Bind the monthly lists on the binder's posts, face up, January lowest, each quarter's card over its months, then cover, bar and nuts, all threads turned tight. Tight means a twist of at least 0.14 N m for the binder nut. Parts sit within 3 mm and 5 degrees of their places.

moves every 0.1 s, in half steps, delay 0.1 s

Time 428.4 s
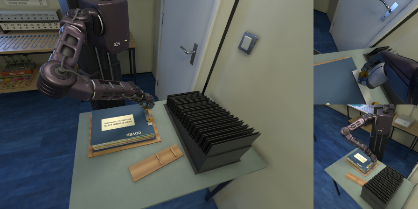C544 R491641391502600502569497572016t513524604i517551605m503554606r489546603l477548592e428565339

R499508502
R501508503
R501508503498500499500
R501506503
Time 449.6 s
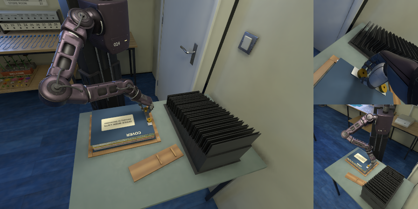C544 R491644389500600500598500518015t508527603i518556605m503553604r489549603l477551592e418581344

R501500503499510502500
R501500503500498500500
Rt515525489
hold
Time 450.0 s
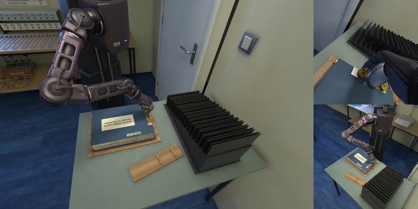C544 R491644389500600500599500515015t509527603i517557605m503552604r489549603l477551592e418582345

Rm500499500
hold
R500498511t508518493i501487496m500500501
Rt502505499i500496499m500500499
R500496511t500499500i500501500m500501500r500501500l500501500
Rt500497500i499503500m500503500r500504500l500504500
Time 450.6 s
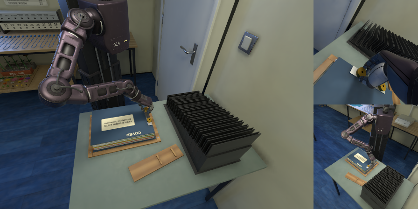C544 R491644389500600500599500516014t512527604i517557606m503550604r489549603l477551592e418581344

R499496508500496500500t502494500i500505500m500506500r500507500l500507500
R498498506500484500500t503494500i500506500m500508501r500509500l500510500
R498500506500472500500t503494500i501501500m500509501r500508500
R498500504500466500500t501497500m500507501
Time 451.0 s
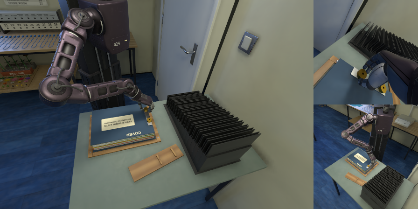C544 R491644390500600500598500521026t512520604i516562606m503556604r489555603l477558592e419580344

R500500504500464500500t500500501i501497500m500502501
R500500504500464500500
R500500504500464500500m500498500
R499500506500464500500
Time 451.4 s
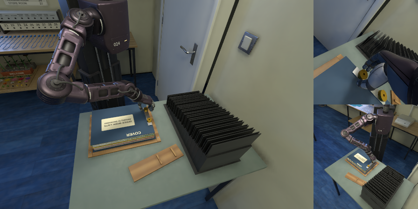C544 R491644390500600500590500544030t513518605i517560606m503561605r489560603l477562592e421575342

R499502506502464501500
R499500506502464501500e543460492
R500500504500466500500
hold
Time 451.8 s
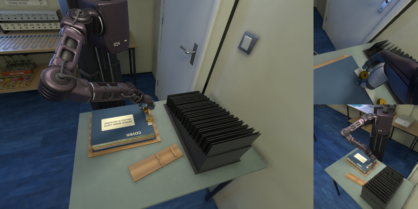C544 R491644391500600501575499566029t513519605i517560606m503560605r489560603l477562592e428569340

R499500502499492502500
hold
hold
Rt500502500i500498500r500498500l500499500
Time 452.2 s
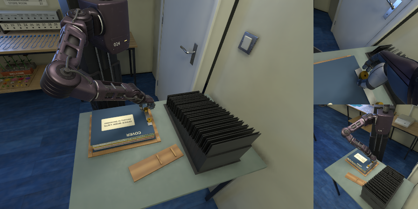C544 R491644391500600500569500572029t513519605i517560606m503560605r489560603l477562592e431565340

R503498499t500506500i500494500m500495501r500494500l500496500
R504498495i500494500m500495501
R502498496498502499500t500506500i500494500m500495500r500494500l500495500
R500500500498504499500t499500499i500498499m500493499r500494500l500495500
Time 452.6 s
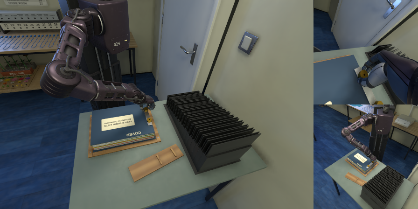C544 R491644390499600500569500572021t513523605i517556606m503557606r489555603l477559592e431565340

R500500500500508500500t500507498i500495499m500497499r500494500l500492500
R502500501500510500500t501518494i500490497m500495498
R500500500500514500500t503528489i499485495m501493496
R500500500500518500500t503525490i499486495
